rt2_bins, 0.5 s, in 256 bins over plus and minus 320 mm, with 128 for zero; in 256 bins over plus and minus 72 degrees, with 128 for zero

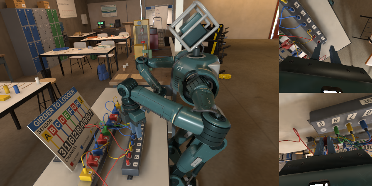R 363 59 92, 64 -1 -77, 0 100 -1, 13. L 323 406 226, -7 -6 -100, -64 77 0, 29. Base. Camera 215 967 672, 13 -90 -42, -99 -12 -6

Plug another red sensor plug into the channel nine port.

0 129 128 127 128 128 128 254 128 128 128 128 128 128 189 128 128 128
